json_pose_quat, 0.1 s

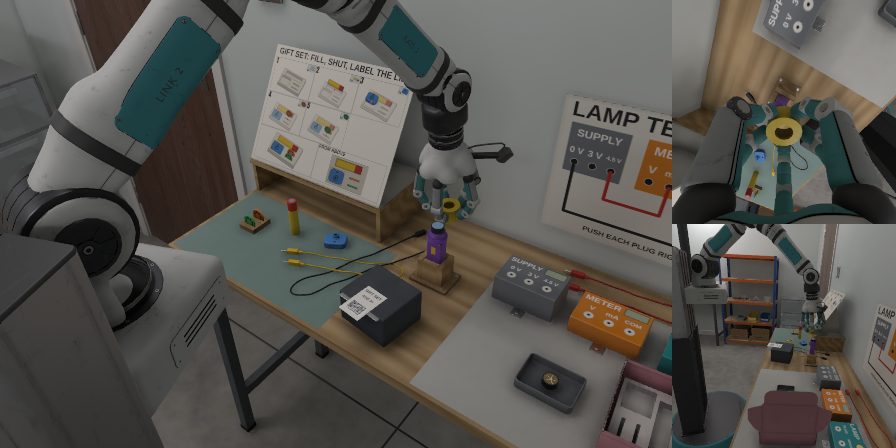R 571 -346 1006, 11 -8 -99, -66 74 -13, 36, tips 0 -26 147, 25 -8 146, 15 21 147, -15 21 147, -25 -8 146. Camera -288 -437 1601, 75 28 -59, 31 -95 -6
{"arm": {"position": [0.571, -0.346, 1.006], "rotation": [0.037, -0.358, 0.931, -0.057], "gripper": 0.036, "thumb": [0.000, -0.026, 0.147], "index": [0.025, -0.008, 0.146], "middle": [0.015, 0.021, 0.147], "ring": [-0.015, 0.021, 0.147], "little": [-0.025, -0.008, 0.146]}}

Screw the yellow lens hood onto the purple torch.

{"arm": {"position": [0.587, -0.330, 1.000], "rotation": [0.009, -0.374, 0.927, -0.011], "gripper": 0.021, "thumb": [0.000, -0.015, 0.142], "index": [0.012, -0.004, 0.140], "middle": [0.006, 0.009, 0.140], "ring": [-0.006, 0.009, 0.140], "little": [-0.012, -0.004, 0.140]}}
